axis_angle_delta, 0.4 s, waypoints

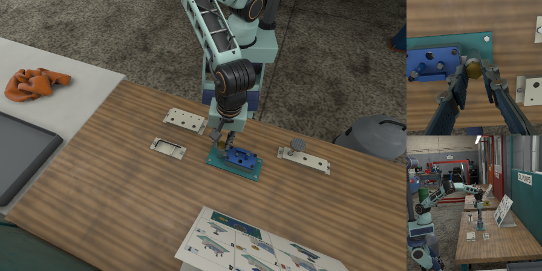R 564 -85 106, 0 -1 -100, -15 -99 1, 23. Base. Camera 888 -139 681, -52 -1 -85, -4 100 1

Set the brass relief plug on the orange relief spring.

position: -0.1 0.0 -0.3; gripper: 1.3
base: 0.0 0.0 0.0
